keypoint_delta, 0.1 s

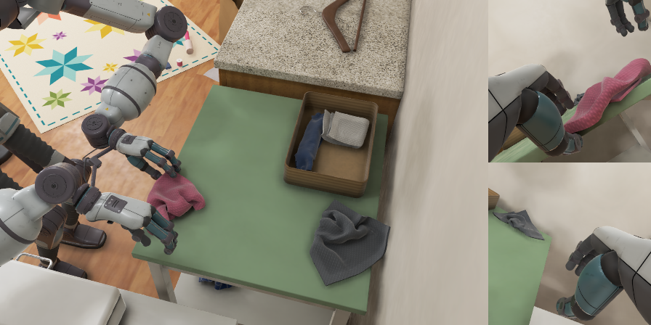R -207 950 578, 38 91 -14, 85 -41 -34, 55, tips 21 21 153, 30 96 154, 6 96 154. L -230 1067 872, 70 63 -34, -56 78 27, 50, tips 21 -23 153, 30 -93 155, 6 -93 155. Camera 1079, 0 76 65, 100 1 0

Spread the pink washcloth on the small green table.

R500500500496502502504499499t500500500i500499500m500499500 L501493499493502502492513503t500498500i500502500m500501500
